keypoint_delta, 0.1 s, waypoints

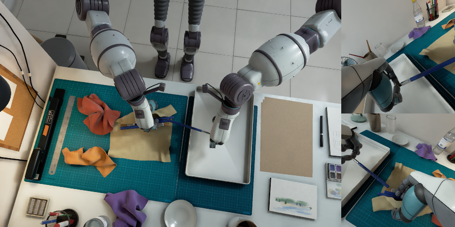R -59 987 298, 24 90 38, -7 40 -91, 40, tips 21 28 153, 30 88 154, 6 88 154. L 181 987 208, 1 100 0, 18 0 98, 0, tips 24 -48 133, 28 -67 135, 9 -55 79. Base. Camera 1038, 1 96 29, 100 -1 0

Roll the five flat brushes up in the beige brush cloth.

R508497519485521477483507463t500499500i500500500m500501500 L500501500500500499499499499t501494497i501506497m500501500 B500500500
